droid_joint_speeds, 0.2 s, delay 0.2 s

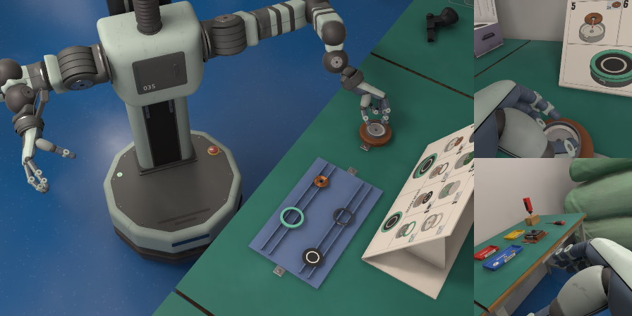R joints 158 93 73 140 73 12 24, 436 -302 1000, 63 63 -45, 72 -69 5, 81, tips 13 -10 103, 18 89 104, 3 90 105, -11 90 102. L joints 112 106 91 124 74 36 11, 414 532 842, 68 -12 -72, -18 -98 -1, 16, tips 13 -19 104, 13 -59 104, 5 -36 62, -8 -34 55. Torso joints 522. Base. Camera 1316 -151 2089, -58 18 -80, 31 95 -1

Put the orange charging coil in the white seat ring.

[0.00, 0.00, 0.00, 0.00, 0.00, 0.00, 0.00, 0.00, 0.000, 0.000, 0.000, 0.000, 0.000, 0.000, 0.000, 0.000, 0.000, 0.000, 0.000, 0.000, 0.03, -0.31, -0.04, 0.21, 0.01, -0.11, 0.16, 0.74, -0.001, 0.015, 0.005, -0.002, -0.017, 0.004, 0.000, 0.000, 0.000, 0.000, 0.000, 0.000, 0.000, 0.000, 0.000, 0.00]
